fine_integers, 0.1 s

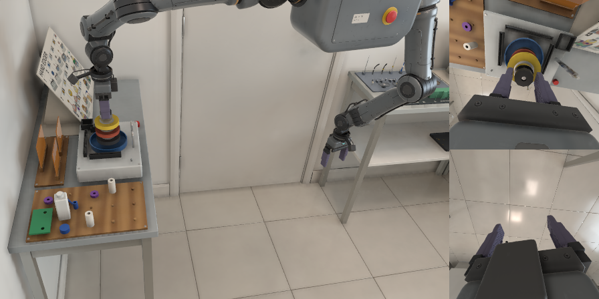R 170 -270 670, 0 0 -100, 11 -99 0, 94. L 303 648 997, 0 0 -100, 99 -14 0, 46. Base. Camera -919 796 1777, 71 -35 -61, -38 -92 8
16986,-27037,66951,31353,1808,27,9400,30315,64778,99669,23741,20546,-8,4592,0,0,0

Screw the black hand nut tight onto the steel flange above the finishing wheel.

17017,-27023,66963,31353,1808,27,9400,30313,64771,99681,17727,25913,0,4591,-4,1,2
